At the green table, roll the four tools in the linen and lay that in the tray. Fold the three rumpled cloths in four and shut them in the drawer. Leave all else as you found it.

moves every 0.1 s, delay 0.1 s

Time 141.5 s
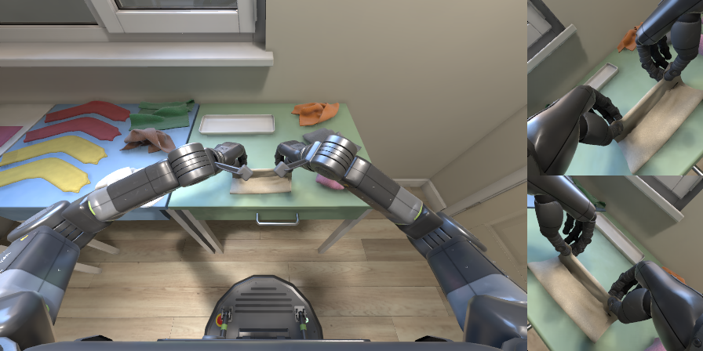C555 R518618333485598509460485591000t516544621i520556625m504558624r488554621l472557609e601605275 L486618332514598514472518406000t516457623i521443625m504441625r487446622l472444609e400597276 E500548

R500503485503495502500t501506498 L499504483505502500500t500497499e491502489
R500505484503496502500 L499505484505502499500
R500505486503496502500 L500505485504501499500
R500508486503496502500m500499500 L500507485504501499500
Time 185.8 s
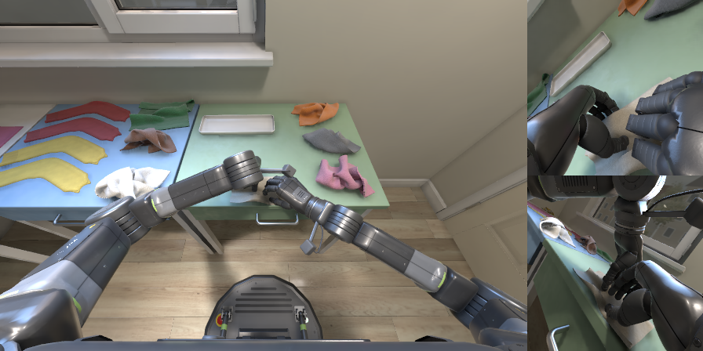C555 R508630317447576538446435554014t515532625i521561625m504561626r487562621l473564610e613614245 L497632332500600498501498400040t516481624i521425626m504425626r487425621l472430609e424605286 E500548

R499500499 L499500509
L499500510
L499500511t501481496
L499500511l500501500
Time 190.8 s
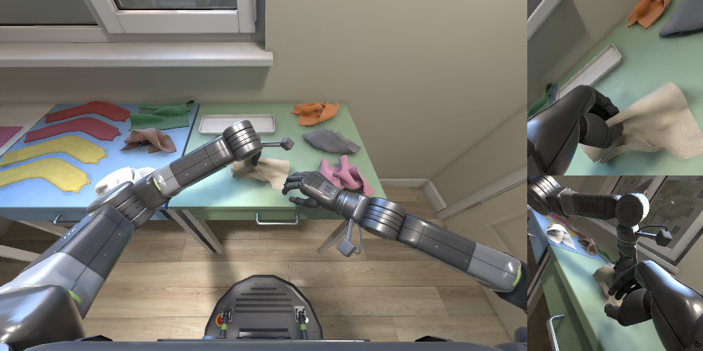C555 R522618311449580532441441554014t515532625i521561625m504561626r487562621l473564610e629594244 L496625346500600499501499400000t516458622i521442625m504445624r487431621l472444609e426598291 E500548

Ll500501500
Lt500491497
hold
hold
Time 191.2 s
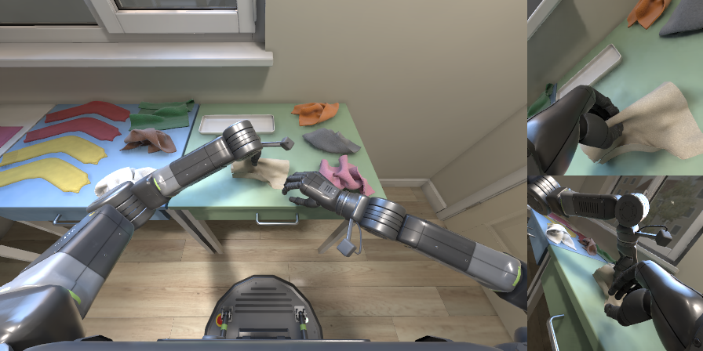C555 R522618311449580532441441554014t515532625i521561625m504561626r487562621l473564610e629594244 L496625346500600499501499400000t516458622i521442625m504445624r487431621l472445609e426598291 E500548

hold
Li500508497m500502499
hold
hold
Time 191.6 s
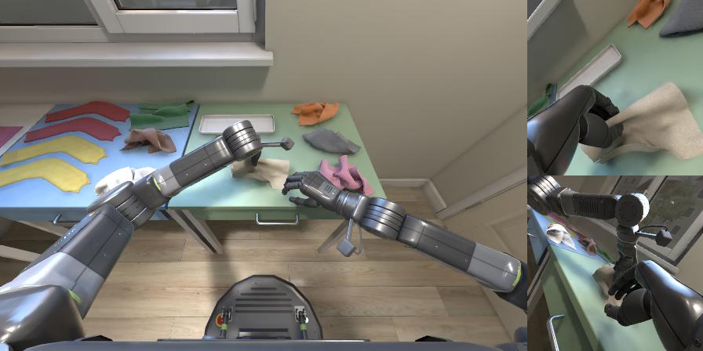C555 R522618311449580532441441554014t515532625i521561625m504561626r487562621l473564610e629594244 L496625346500600499501499400000t516458622i521443625m504445624r487431621l472445609e426598291 E500548

Lt501490496
Lm500502500
hold
L499497500500500499500
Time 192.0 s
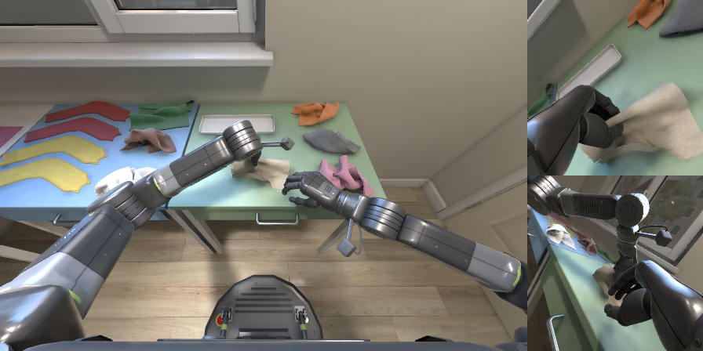C555 R522618311449580532441441554014t515532625i521561625m504561626r487562621l473564610e629594244 L496625346500600499501499400000t516458622i521443625m504445624r487431621l472445609e426598291 E500548

L499494501500500497500
L498492501501500496500i499508497
L498491501501500495500
L498491501501500495500
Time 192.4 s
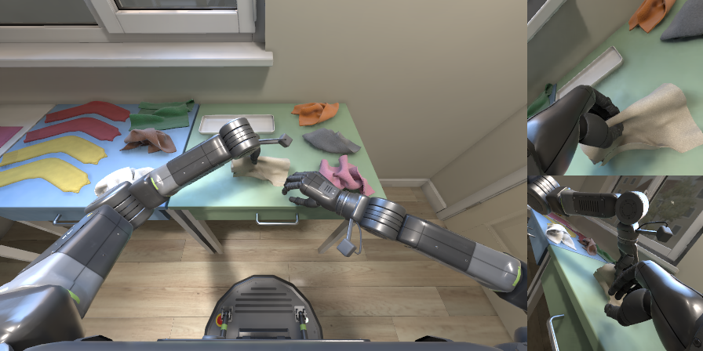C555 R522618311449580531441441554014t515532625i521561625m504561626r487562621l473564610e629594244 L496622347505600499500499400000t516458622i521443625m504445624r487431621l472445609e425598291 E500548

L497491501500500495500
L497492501500500495500
L498491501500500495500
L498491501501500495500
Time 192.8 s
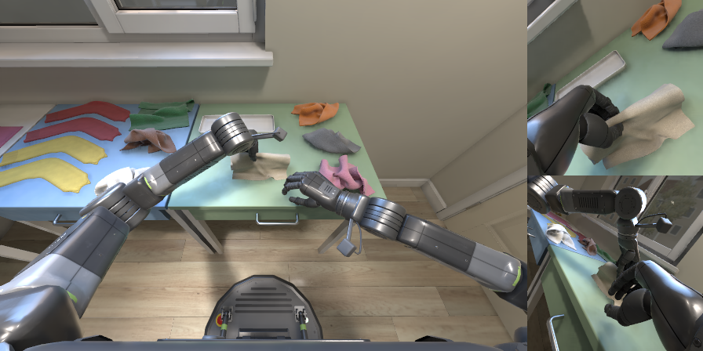C555 R522618311449580531441441554014t515532625i521561625m504561626r487562621l473564610e629594244 L496619348512599499500499400000t516458622i521443625m504445624r487431621l472445609e423598290 E500548

L498491501501500495500
L498493501500500496500
L498494501500501497500
L498495501500500497500
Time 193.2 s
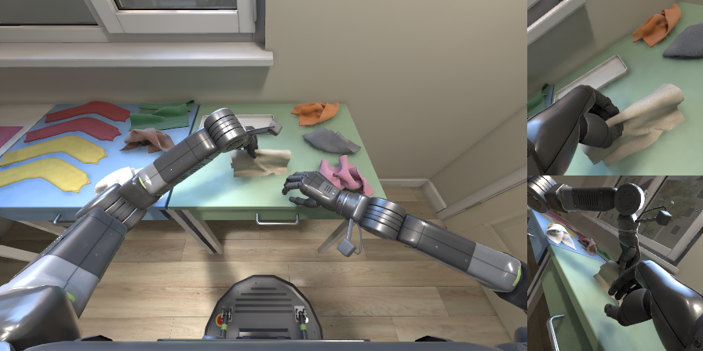C555 R522618311449580532441441554014t515532625i521561625m504561626r487562621l473564610e629594244 L495617348517598500500500400000t516458622i521443625m504445624r487431621l472445609e421598289 E500548

L499496500
hold
hold
L499498499
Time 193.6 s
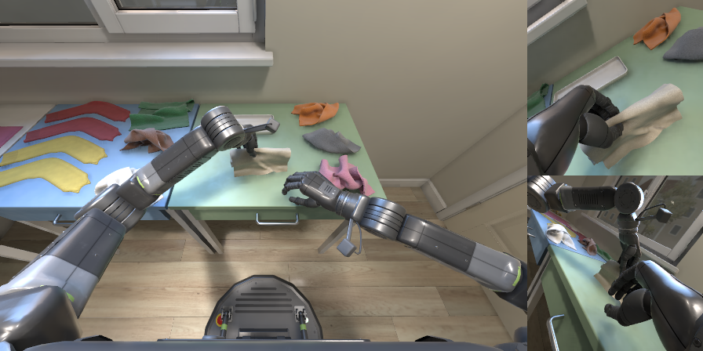C555 R522618311449580532441441554014t515532625i521561625m504561626r487562621l473564610e629594244 L495616349519598500500500400000t516458622i521443625m504445624r487431621l472445609e421598289 E500548

hold
hold
hold
hold
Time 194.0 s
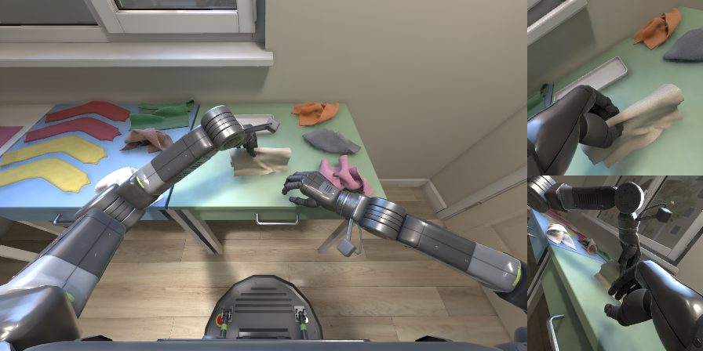C555 R522618311449580532441441554014t515532625i521561625m504561626r487562621l473564610e629594244 L495616349519598500500500400000t516458622i521443625m504445624r487431621l472445609e421598289 E500548

hold
hold
hold
hold
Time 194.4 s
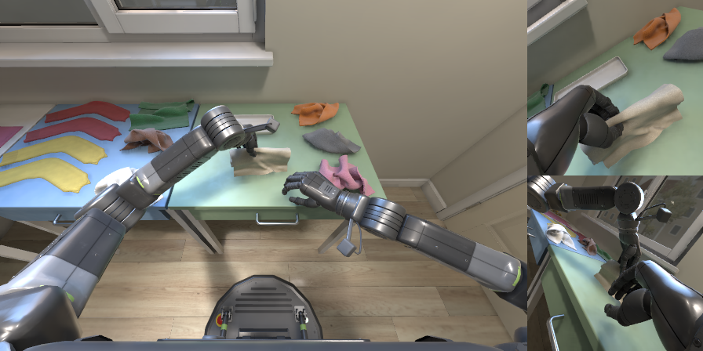C555 R522618311449580531441441554014t515532625i521561625m504561626r487562621l473564610e629594244 L495616349519598500500500400000t516458622i521443625m504445624r487431621l472445609e421598289 E500548

hold
hold
hold
hold
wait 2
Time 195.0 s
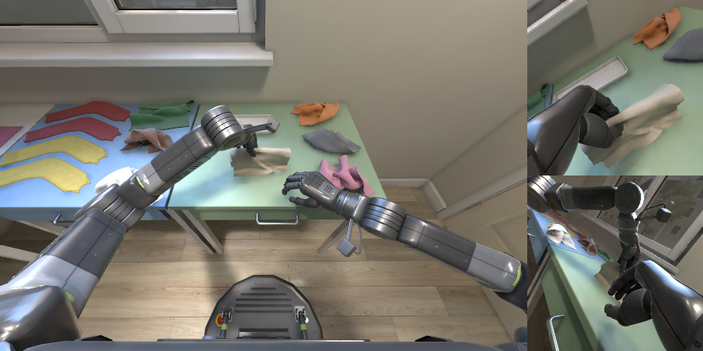C555 R522618311449580532441441554014t515532625i521561625m504561626r487562621l473564610e629594244 L495616349519598500500500400000t516458622i521443625m504445624r487431621l472445609e421598289 E500548

hold
hold
hold
hold
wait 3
